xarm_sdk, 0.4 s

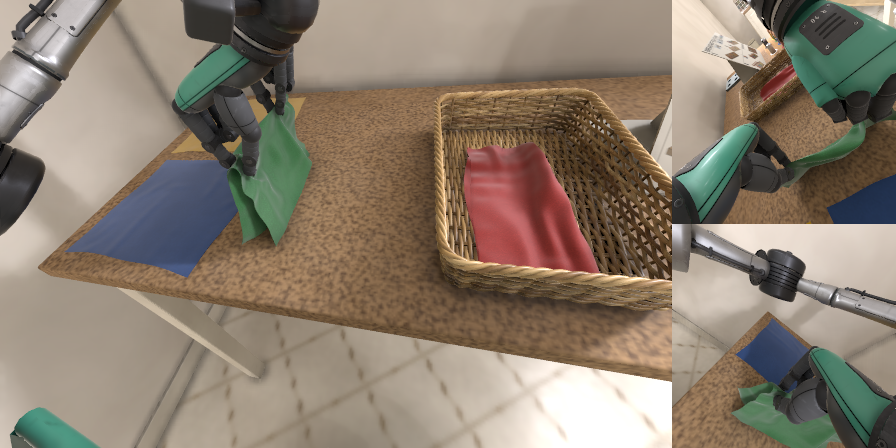R 446 267 916, -2 8 -100, -14 99 9, 0, tips 14 34 124, 17 48 124, 7 45 63, -10 43 56, -22 42 51. L 591 293 920, -1 7 -100, -15 99 7, 0, tips 15 -39 125, 16 -53 126, 6 -45 63, -10 -43 56, -22 -42 51. Base. Head 22 28. Camera 243 35 1095, 59 33 -74, 35 -93 -14
right.set_servo_cartesian([446.2, 266.7, 916.3, 175.0, -0.5, -171.7])
right.set_gripper_position(0)
right.move_thumb(13.9, 33.9, 124.1)
right.move_index(17.3, 47.7, 124.2)
right.move_middle(6.7, 44.8, 62.7)
right.move_ring(-9.7, 42.6, 55.9)
right.move_little(-21.9, 41.9, 51.1)
left.set_servo_cartesian([591.2, 293.4, 919.9, 175.8, 0.3, -171.1])
left.set_gripper_position(0)
left.move_thumb(14.7, -38.9, 125.0)
left.move_index(16.3, -53.0, 125.9)
left.move_middle(6.2, -45.0, 62.5)
left.move_ring(-10.0, -42.9, 55.7)
left.move_little(-21.8, -41.6, 51.0)
base.move(0.0, 0.0, 0.0)
head.move(22.1, 28.0)

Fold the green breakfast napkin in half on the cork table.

right.set_servo_cartesian([445.9, 264.7, 945.1, 172.7, -0.4, -171.6])
right.move_thumb(15.9, 46.7, 120.4)
right.move_index(19.5, 37.0, 119.9)
right.move_middle(6.7, 44.7, 62.9)
right.move_ring(-9.8, 42.8, 55.6)
right.move_little(-21.4, 41.4, 51.8)
left.set_servo_cartesian([591.2, 288.4, 948.0, 172.7, 0.1, -171.2])
left.move_thumb(15.9, -53.7, 119.8)
left.move_index(18.6, -38.4, 120.2)
left.move_middle(6.2, -45.0, 62.4)
left.move_ring(-10.1, -42.3, 56.0)
left.move_little(-21.4, -41.6, 51.1)
head.move(22.0, 28.0)
